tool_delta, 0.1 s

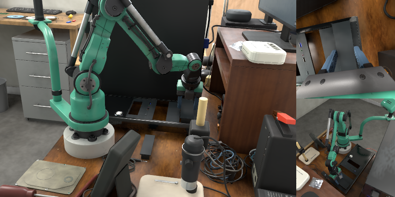R 147 408 848, 5 94 35, 99 0 -14, 41. Camera 481, 2 42 91, 100 -4 0

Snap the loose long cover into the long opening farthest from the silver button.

R498500505500500500492
